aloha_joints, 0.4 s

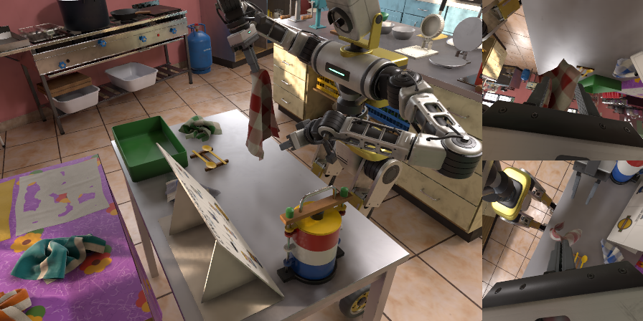R joints 122 32 -91 88 138 -99 115, 375 -78 373, -24 29 -93, 77 64 0, 2. L joints 72 68 -75 129 110 -49 -35, 347 94 178, 6 -76 -64, 100 8 0, 51. Torso joints 430. Base. Camera 904 879 757, -36 -75 -56, -89 46 -4
[1.257, 1.194, -1.303, 2.256, 1.925, -0.855, -0.614, 0.46, 2.137, 0.563, -1.583, 1.535, 2.413, -1.721, 2.004, 0.02, 0.430, 0.000, 0.000, 0.000]

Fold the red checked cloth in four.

[1.257, 1.194, -1.303, 2.256, 1.925, -0.855, -0.614, 0.46, 2.137, 0.563, -1.583, 1.535, 2.414, -1.721, 2.006, 0.01, 0.430, 0.000, 0.000, 0.000]
